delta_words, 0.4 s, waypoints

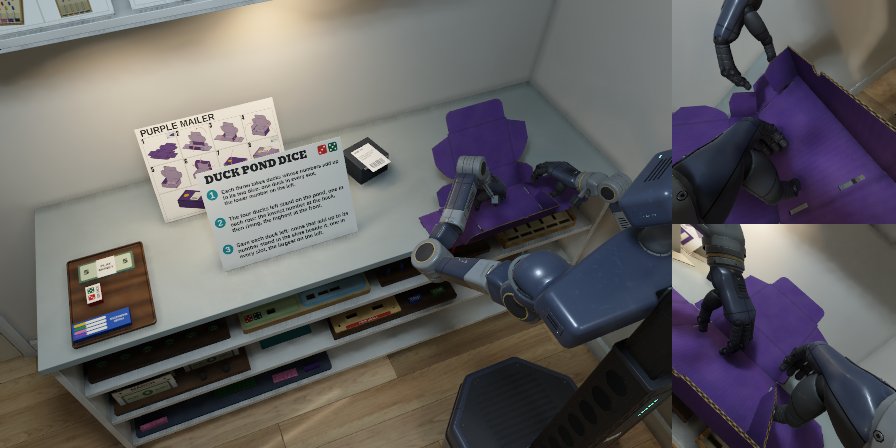R 624 1211 1141, -24 91 33, -54 -41 74, 50, tips 14 14 124, 21 79 125, 4 79 126, -13 79 121, -27 82 109. L 461 1270 1120, -8 99 8, -92 -4 -40, 50, tips 15 -14 124, 21 -79 126, 4 -79 126, -13 -80 121, -28 -82 109. Base. Camera 1290, -1 77 64, 100 1 0

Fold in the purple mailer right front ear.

R left 37 down 31 near 27 tipnear 8 tipright 6 close 2t502502500i500500500r500500500l500500500 L down 11 near 1 tipnear 1 tipleft 1 open 6t500500500i501489501m500500500r500500500l500501500 B500500500
